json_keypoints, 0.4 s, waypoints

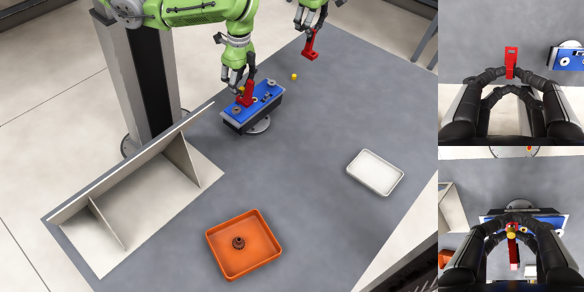R 465 -35 148, 5 0 -100, -1 100 0, 0, tips 19 -3 145, 18 7 146, -18 13 146, -18 -14 145. L 494 237 221, 0 1 -100, 1 -100 -1, 9, tips 17 11 145, 18 -14 146, -18 -4 145, -18 4 145. Base. Camera 949 -594 828, -43 43 -80, 70 71 1
{"right": {"points": [459.8, -35.2, 268.1, 465.5, -45.2, 148.2, 465.3, -25.2, 148.2], "thumb": [18.7, -2.8, 145.4], "index": [18.4, 7.0, 145.8], "middle": [-18.4, 13.5, 145.6], "ring": [-18.4, -13.7, 145.5]}, "left": {"points": [494.1, 236.3, 340.8, 494.3, 222.4, 220.7, 494.0, 251.5, 220.9], "thumb": [17.4, 11.5, 145.0], "index": [18.4, -13.7, 145.7], "middle": [-18.4, -4.4, 144.9], "ring": [-18.4, 4.5, 144.9]}, "base": [0.0, 0.0, 0.000]}

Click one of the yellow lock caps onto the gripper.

{"right": {"points": [459.9, -34.4, 265.4, 466.2, -44.2, 145.6, 466.0, -24.2, 145.6], "thumb": [18.7, 15.0, 135.1], "index": [18.4, -19.9, 130.0], "middle": [-18.4, -13.3, 131.9], "ring": [-18.4, 12.9, 131.7]}, "left": {"points": [493.7, 236.2, 341.2, 493.8, 226.9, 221.2, 493.6, 246.9, 221.3], "thumb": [17.7, -19.6, 125.1], "index": [19.4, 33.2, 108.8], "middle": [-18.4, 38.1, 107.6], "ring": [-18.4, -38.1, 107.6]}}
